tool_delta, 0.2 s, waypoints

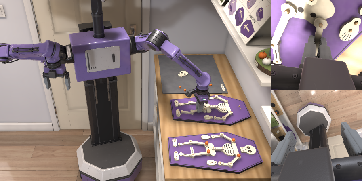R -398 859 1219, 0 100 0, -99 0 12, 94. L 357 1107 1330, 0 100 0, 20 0 -98, 11. Base. Camera 1146, -1 59 81, 100 1 0

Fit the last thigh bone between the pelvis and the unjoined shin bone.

R501499501500500500500 L499500504500500499510 B500500500
